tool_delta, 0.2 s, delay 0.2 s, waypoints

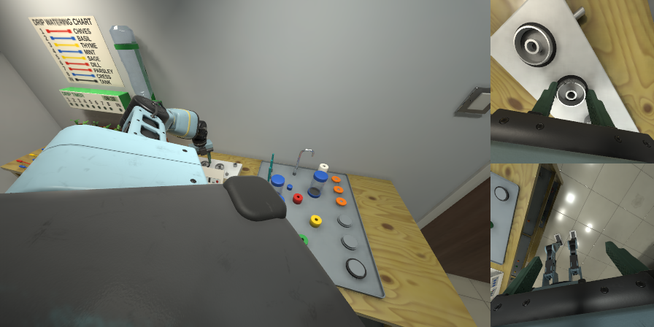R 292 259 -139, 0 100 0, 41 0 -91, 110. L -223 559 690, 0 100 -1, 89 0 46, 50. Base. Head 66 39. Camera 607, 0 63 77, 100 0 0

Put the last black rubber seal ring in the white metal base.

R500500499500500500500 L485506445501500500521
